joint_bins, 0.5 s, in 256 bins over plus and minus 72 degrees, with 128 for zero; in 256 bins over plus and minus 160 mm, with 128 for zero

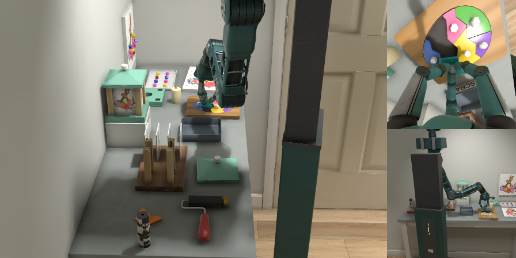R joints 68 15 97 13 -73 162, 268 -402 61, 0 0 -100, -65 76 0, 9, tips 0 -10 152, 12 7 152, -12 7 152. Torso joints 767. Base. Camera -138 1463 974, 21 -85 -48, -97 -23 -1

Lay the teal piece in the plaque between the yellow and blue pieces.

128 128 126 128 129 128 0 128 127 129 128 128 128 128 128 128 128 128 128 128
